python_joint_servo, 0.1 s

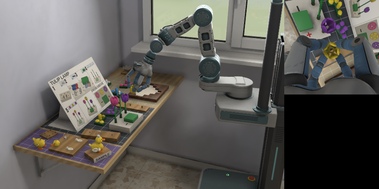R joints -8 4 3 129 -13 21 83, 616 131 166, 42 25 -87, 36 -93 -9, 35, tips 0 -27 157, 27 0 157, 0 27 158, -28 0 157. Torso joints 584. Base. Camera 57 1842 967, 26 -87 -42, -96 -28 -2
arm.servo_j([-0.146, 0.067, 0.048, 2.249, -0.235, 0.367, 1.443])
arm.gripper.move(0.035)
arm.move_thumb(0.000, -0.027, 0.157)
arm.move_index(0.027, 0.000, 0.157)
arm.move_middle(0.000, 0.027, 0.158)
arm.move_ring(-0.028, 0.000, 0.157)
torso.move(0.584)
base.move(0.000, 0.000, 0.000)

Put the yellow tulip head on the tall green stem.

arm.servo_j([-0.195, 0.054, 0.050, 2.056, -0.263, 0.554, 1.561])
arm.gripper.move(0.020)
arm.move_thumb(0.000, -0.019, 0.154)
arm.move_index(0.017, 0.000, 0.153)
arm.move_middle(0.000, 0.013, 0.152)
arm.move_ring(-0.016, 0.000, 0.152)
